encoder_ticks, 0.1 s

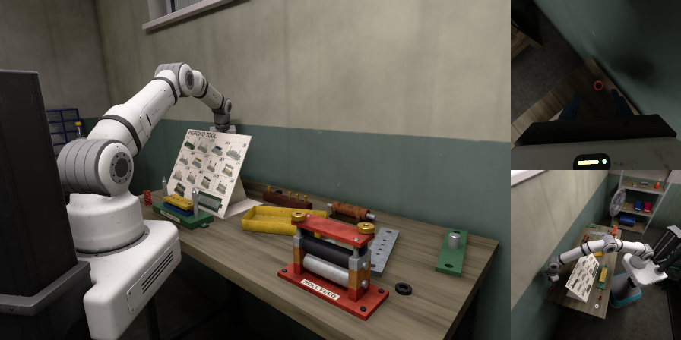R joints 4 59 52 11 50 -30, 856 -20 130, 35 13 -93, 34 -94 0, 56. Torso joints 540. Base. Camera -494 -453 402, 95 20 -25, 20 -98 -5
2092,2716,2643,2176,2613,1710,56,540,0,0,2048

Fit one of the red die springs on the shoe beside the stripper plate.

2089,2763,2603,2173,2590,1735,56,540,0,0,2048
